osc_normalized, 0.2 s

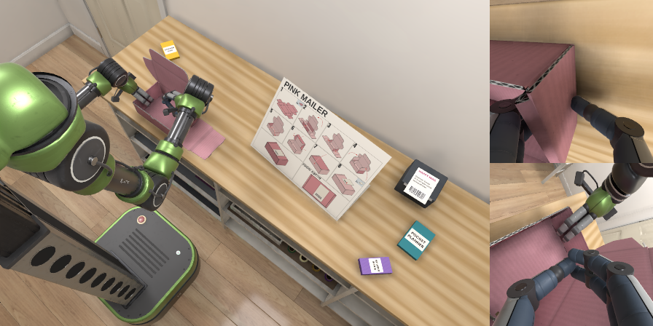R 476 67 128, 1 87 -50, 33 47 82, 0, tips 0 -4 145, 12 5 146, -12 5 146. L 475 219 25, 32 -30 -90, 13 95 -27, 9, tips 0 7 142, 12 -20 146, -12 -18 146. Base. Camera 57 -640 1117, 36 30 -88, 64 -77 0

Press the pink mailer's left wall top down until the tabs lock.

[0.055, 0.115, 0.001, -0.151, -0.294, 0.149, 1.00, 0.000, 0.000, 0.000, 0.000, 0.000, 0.000, 0.000, 0.000, 0.000, 0.000, 0.000, 0.000, 0.000, 0.000, 0.000, 0.99, 0.000, 0.000, 0.000, 0.000, 0.000, 0.000, 0.000, 0.000, 0.000, 0.000, 0.000, 0.000]
